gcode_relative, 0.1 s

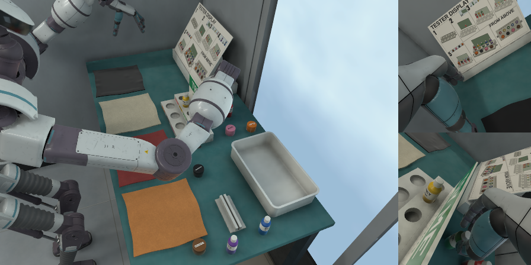R 849 69 89, 12 -1 -99, 1 100 -1, 30, tips 21 33 153, 30 83 154, 6 83 155. L 584 572 239, 0 0 -100, -100 0 0, 119, tips 21 13 152, 30 -130 154, 6 -130 154. Base. Camera 347 -915 968, 29 65 -70, 93 -37 4

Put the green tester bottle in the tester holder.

T1 G91 G1 X0.0 Y0.0 Z0.0 A0.0 B0.0 C0.0 S26.3
T1 M100 (thumb) -0.1 3.2 0.0
T1 M100 (index) 0.0 -2.7 0.0
T1 M100 (middle) 0.0 -3.0 -0.5
